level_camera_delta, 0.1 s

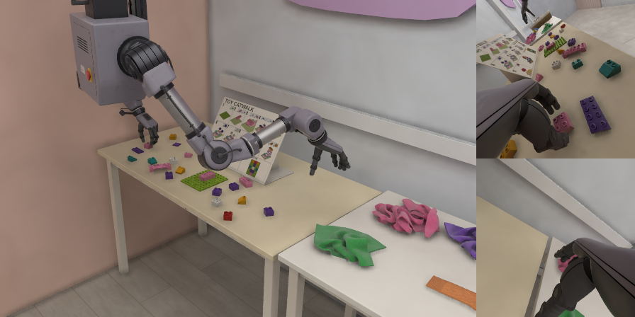R 312 715 1511, 0 100 0, 86 0 51, 96, tips 15 -12 123, 26 105 124, 5 106 125, -16 106 122, -40 102 103. L -439 895 2192, 0 100 0, -83 0 56, 44, tips 15 -17 124, 23 -76 125, 5 -76 126, -11 -40 66, -27 -38 60. Base. Camera 910, 0 41 91, 100 -1 0

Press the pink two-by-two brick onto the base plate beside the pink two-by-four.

R500500500 L501511500500500500491t500495500i500505500m500506500r500500500l500500500 B500500500
